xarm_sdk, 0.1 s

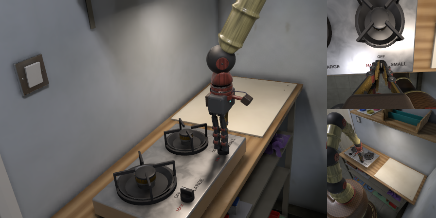R 477 254 104, 0 0 -100, 0 -100 0, 11. Base. Camera 86 1131 699, 51 -74 -43, -84 -53 -10
arm.set_servo_cartesian([477.3, 253.8, 104.5, -179.9, -0.2, 0.1])
arm.set_gripper_position(69)
base.move(0.0, 0.0, 0.0)

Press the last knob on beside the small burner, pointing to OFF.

arm.set_servo_cartesian([477.1, 253.8, 105.5, -180.1, -0.1, 0.1])
arm.set_gripper_position(160)
base.move(-0.1, 0.0, 0.0)
